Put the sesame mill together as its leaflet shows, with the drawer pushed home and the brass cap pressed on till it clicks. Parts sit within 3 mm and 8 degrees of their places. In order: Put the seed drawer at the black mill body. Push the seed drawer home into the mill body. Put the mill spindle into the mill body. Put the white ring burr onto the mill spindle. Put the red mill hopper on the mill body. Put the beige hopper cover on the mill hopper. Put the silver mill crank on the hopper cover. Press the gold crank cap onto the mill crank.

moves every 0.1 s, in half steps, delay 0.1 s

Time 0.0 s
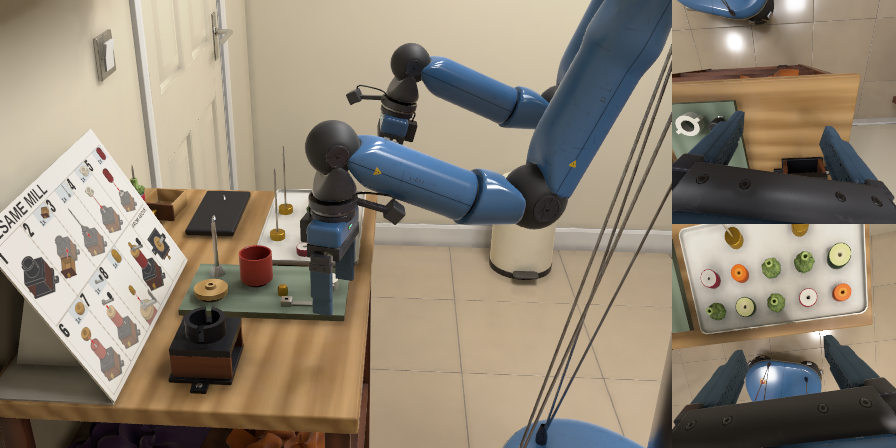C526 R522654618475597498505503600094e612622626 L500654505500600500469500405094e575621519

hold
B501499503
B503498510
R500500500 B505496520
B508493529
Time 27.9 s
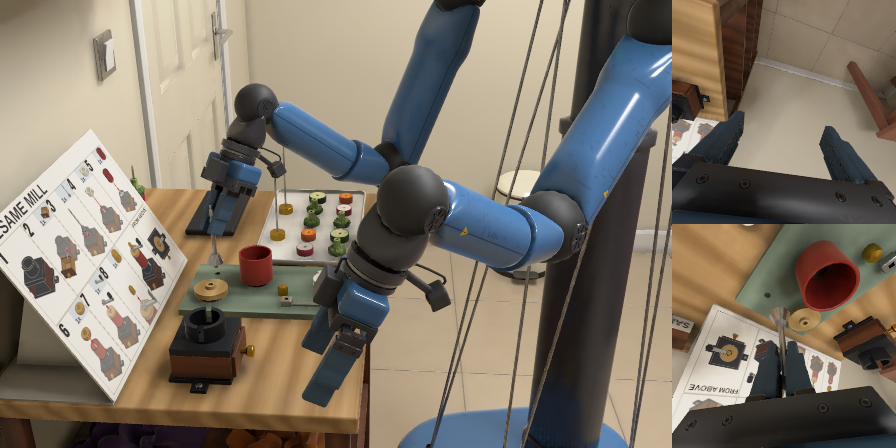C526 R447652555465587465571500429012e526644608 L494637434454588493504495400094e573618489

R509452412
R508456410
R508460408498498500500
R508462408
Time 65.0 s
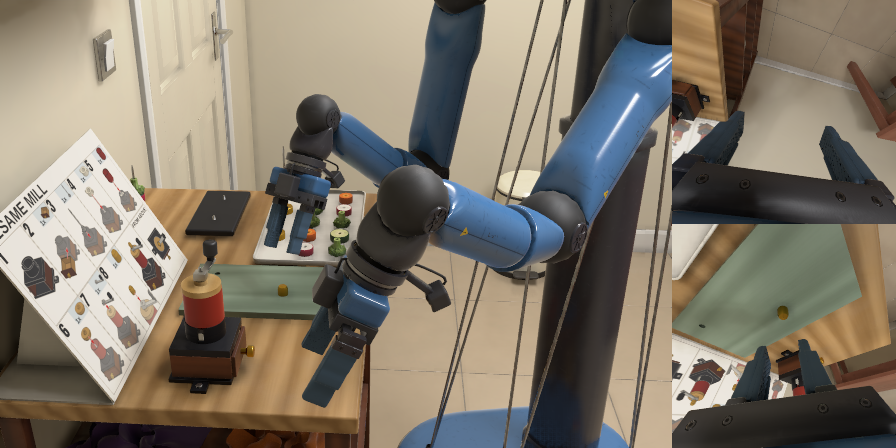C526 R479659549472587459583501445036e547651616 L494637434454588493504495400094e573618489

R506520501
hold
hold
hold
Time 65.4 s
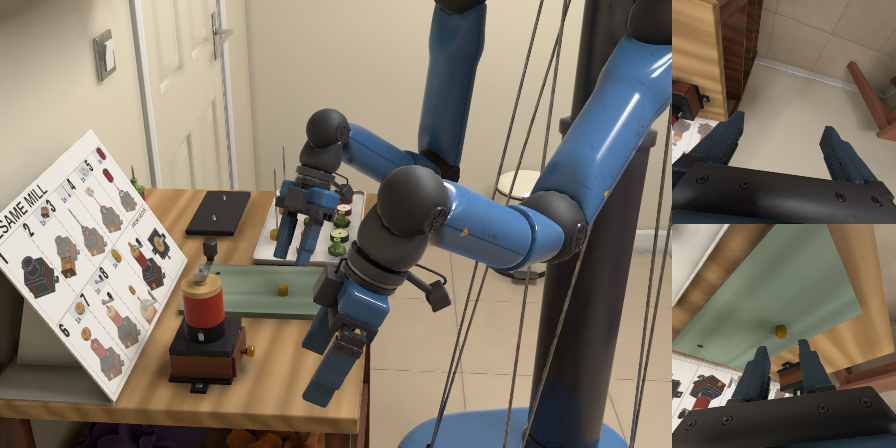C526 R481664550471587459582500443036e551652620 L494637434454588493504495400094e573618489

R495516495
R487532489
R484538483
R484538483
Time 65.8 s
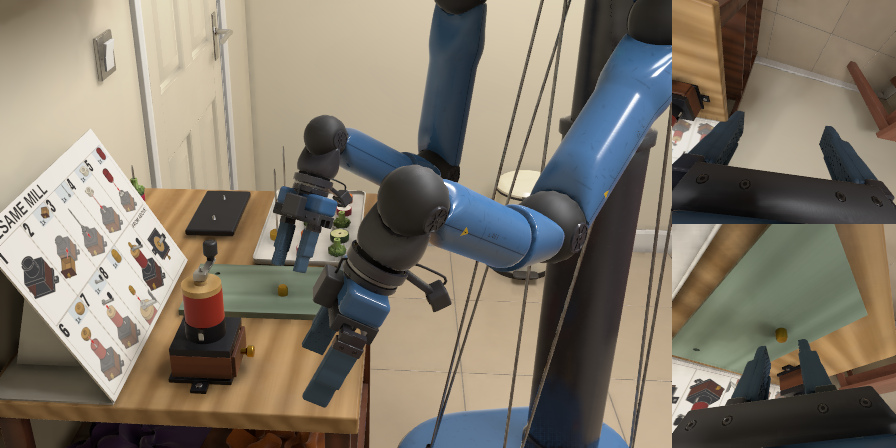C526 R480668548472587459582500443036e551652619 L494637434454588493504495400094e573618489

R489532486
R493522489500500500464
R497512495
R498504498
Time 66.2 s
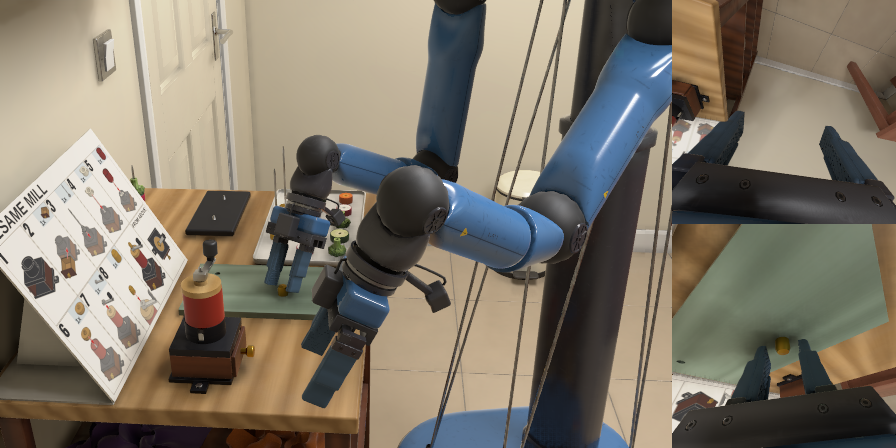C526 R477675545472587459582500443036e550652618 L494637434454588493504495400094e573618489

hold
hold
hold
hold
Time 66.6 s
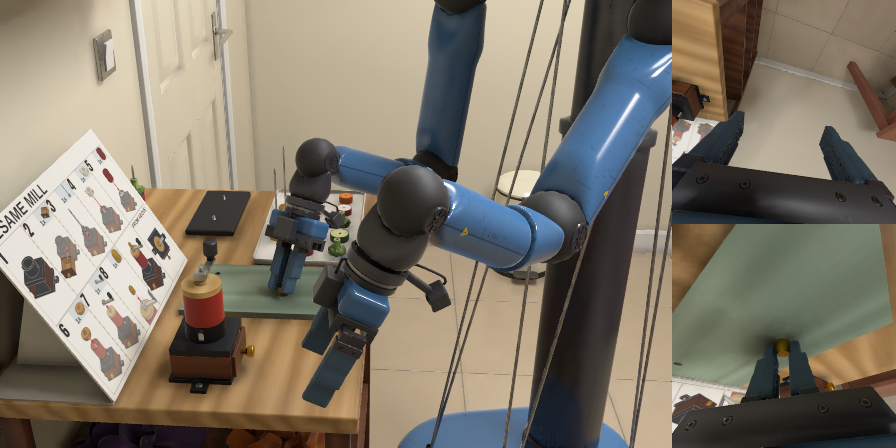C526 R477676545472587459582500443017e550652618 L494637434454588493504495400094e573618489

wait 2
R502480498
R500458492
R498440474
R498428457
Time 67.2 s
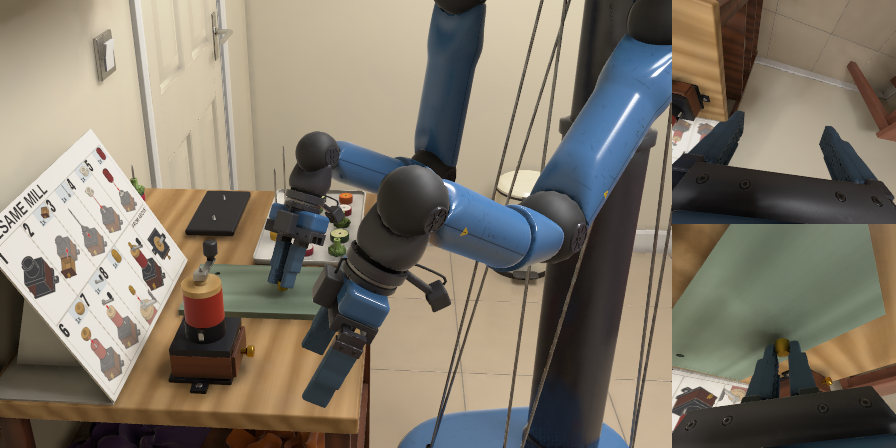C526 R477671544472587459582500443017e549651617 L494637434454588493504495400094e573618489

R495426442
R488430431
R483434426
R479436425
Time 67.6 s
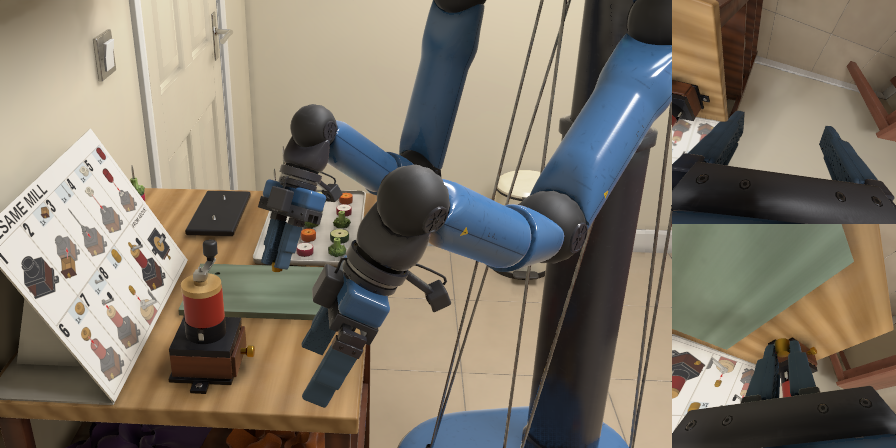C526 R476655531472587459582500443017e538647604 L494637434454588493504495400094e573618489

R470440425
R464442424
R454448426
R445452430
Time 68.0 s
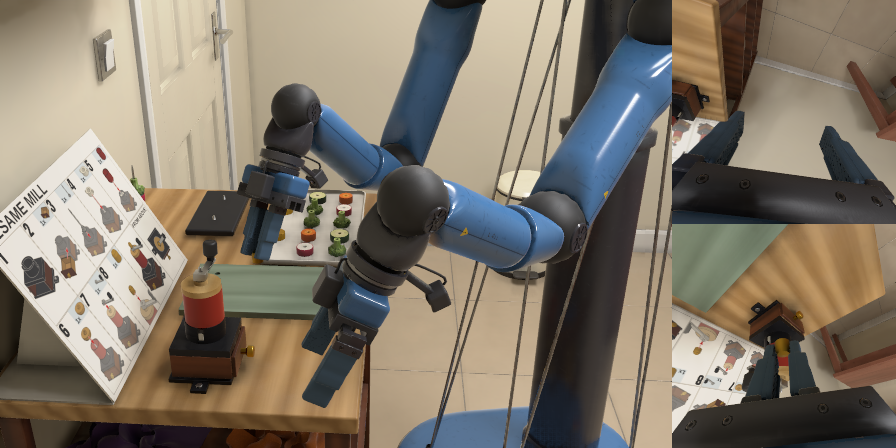C526 R469642514472587460582500443017e527637588 L494637434454588493504495400094e573618489

R440462442
R438474455
R450492470
R464506486
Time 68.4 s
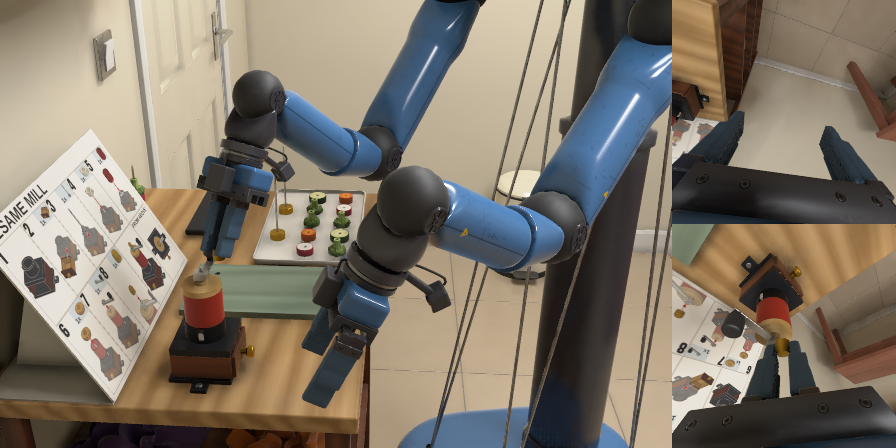C526 R456634501472587460582500443017e517624577 L494637434454588493504495400094e573618489

R481506496
hold
hold
hold
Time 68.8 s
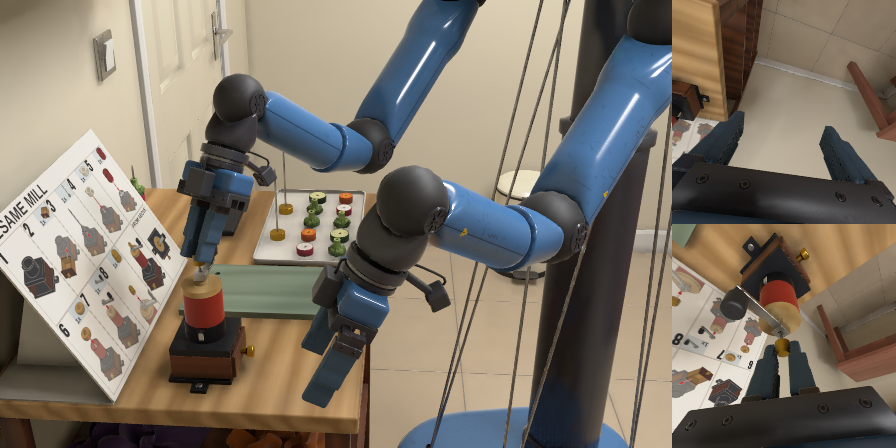C526 R451635499472587459582500443017e514621576 L494637434454588493504495400094e573618489

hold
R500504500
R498508498
R500508500
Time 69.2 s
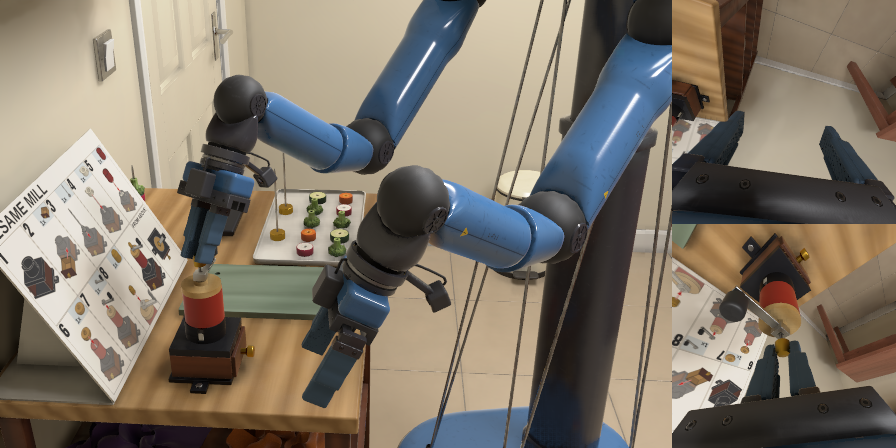C526 R451635498472587459582500443017e515622576 L494637434454588493504495400094e573618489

R500508500
R500510500
R500510500
R500510500
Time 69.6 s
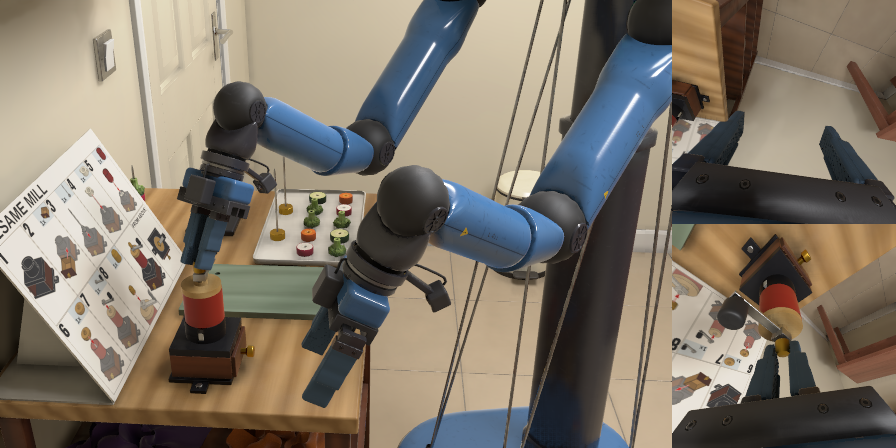C526 R451638498472587459582500443017e515622576 L494637434454588493504495400094e573618489

R502510502
R502514502502500498500
R500518502
R500520502
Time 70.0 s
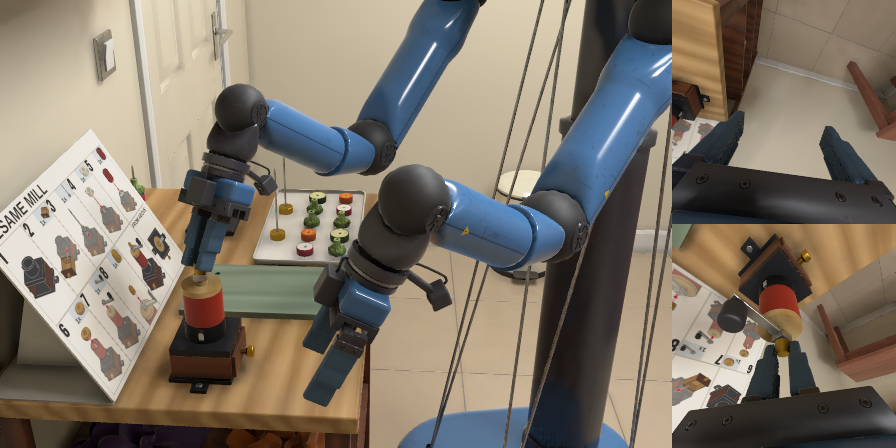C526 R451638498471586459582500443017e515623576 L495637434454588493504495400094e573618489

R500520500
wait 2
R500514502
R500506502
R500498500
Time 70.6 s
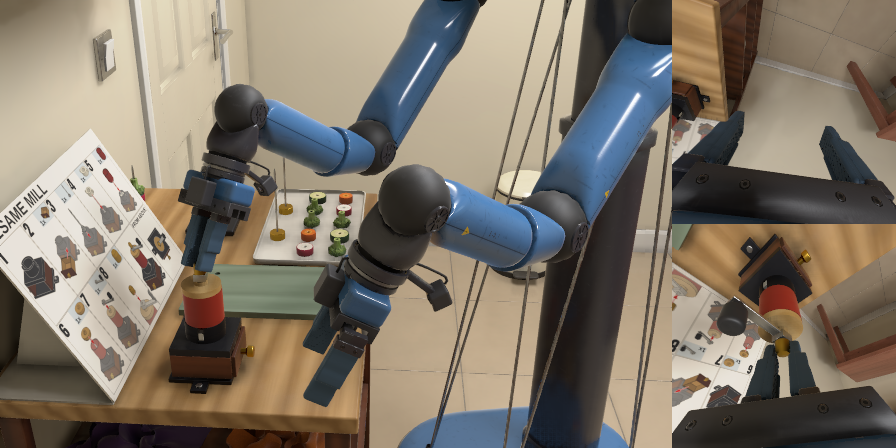C526 R451638498472586459582499443017e515623576 L495637434454588493504495400094e573618489

R500494500
R500492500
hold
R502496502
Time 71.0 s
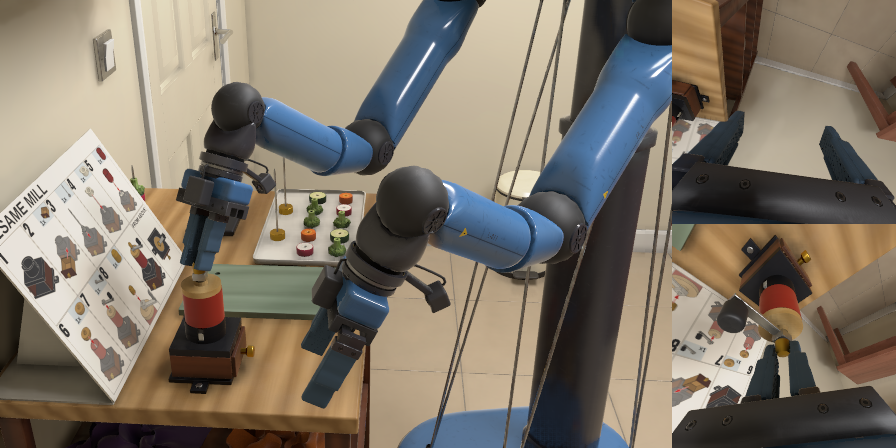C526 R451638498473587460582499443017e515622576 L494637434454588493504495400094e573618489

hold
L500500500
hold
R500500500
R500506500500500500515
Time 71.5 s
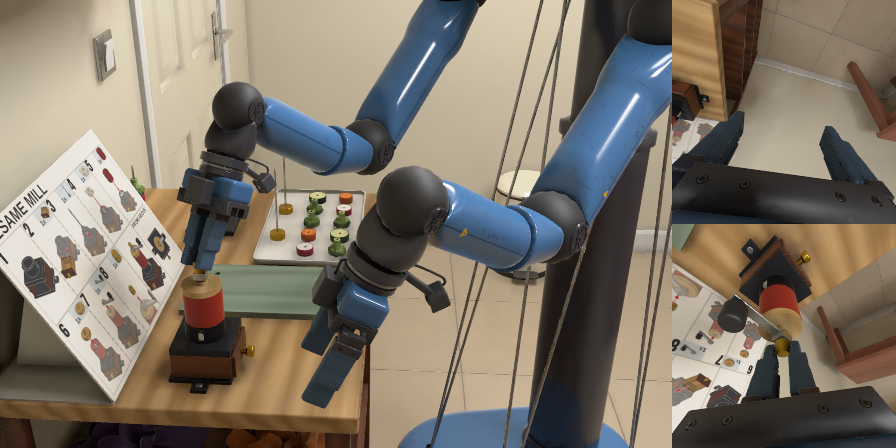C526 R451638498472587460582499443017e515622576 L494637434454588493504495400094e573618489

R500506500
hold
R500502500
hold
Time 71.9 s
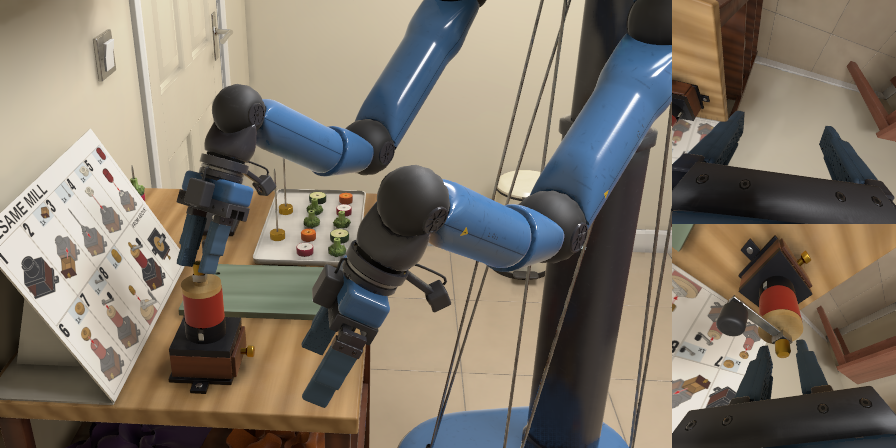C526 R451639498472587459582499443032e515622576 L494637434454588493504495400094e573618489

R505488505
R512468516500500500540
R516452523500500500540
R516448525500500500534
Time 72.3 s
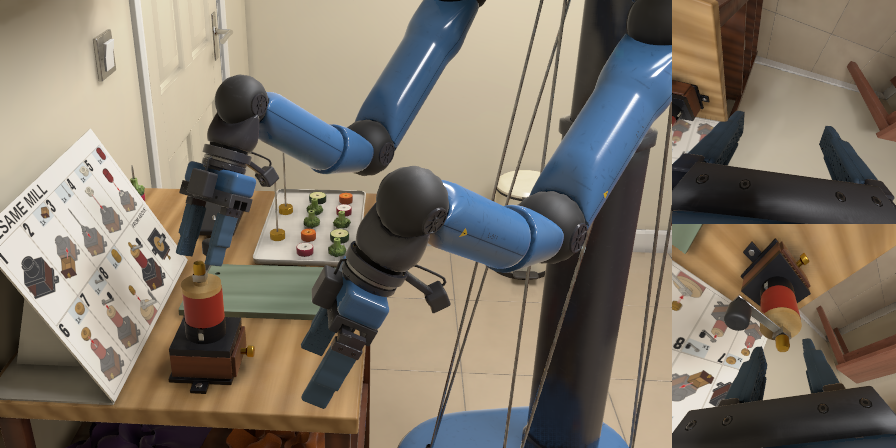C526 R453634500472587459582499443053e515622576 L494637434454588493504495400094e573618489

R518442527
R521432530
R521436528
R518450525
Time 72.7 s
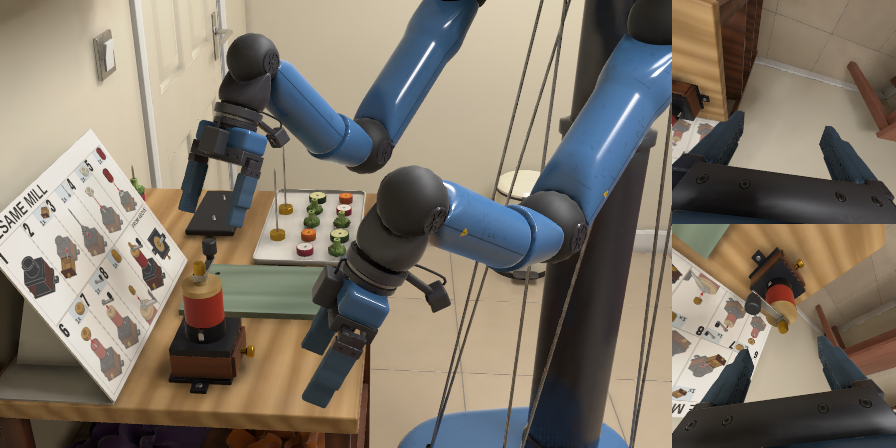C526 R457619507472587459582499443080e514621576 L494637434454588493504495400094e573618489

R510468516
hold
R500498500
hold
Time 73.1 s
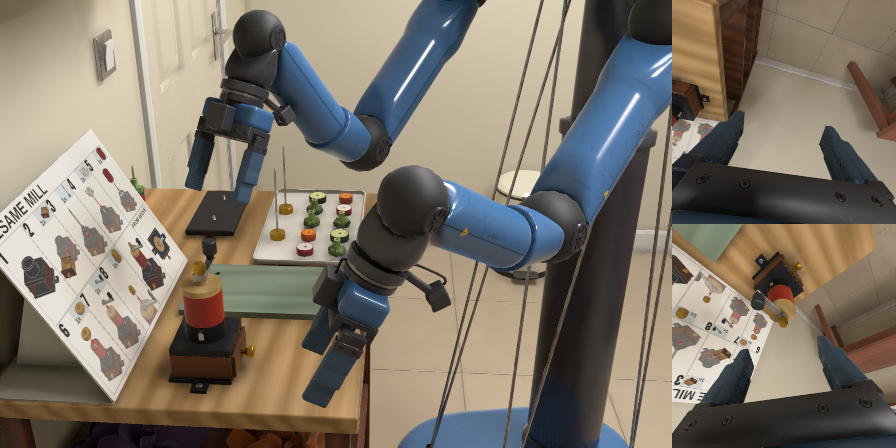C526 R459615509472587459582499443080e513620575 L494637434454588493504495400094e573618489

hold
hold
hold
hold
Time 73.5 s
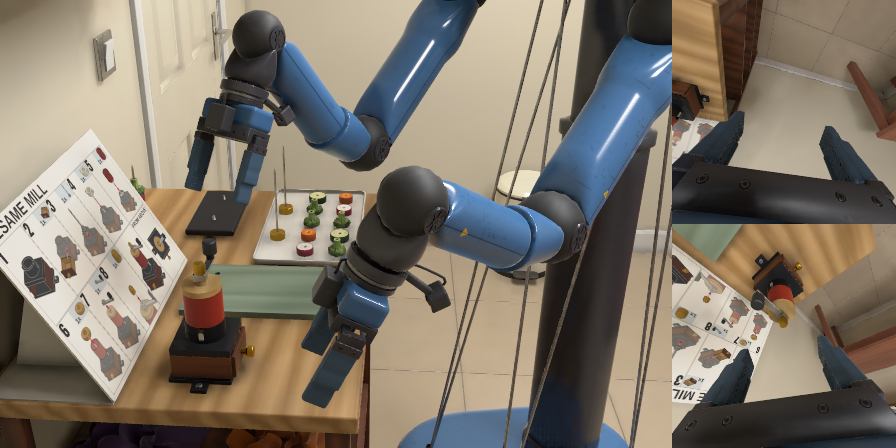C526 R459615509473587460582499443080e513620575 L494637434454588493504495400094e573618489

hold
hold
hold
hold
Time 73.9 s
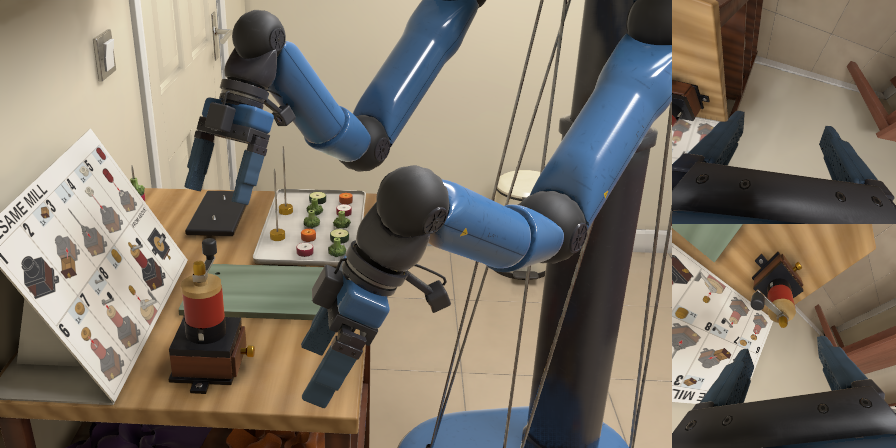C526 R459615509472587460582499443080e513620575 L494637434454588493504495400094e573618489

done
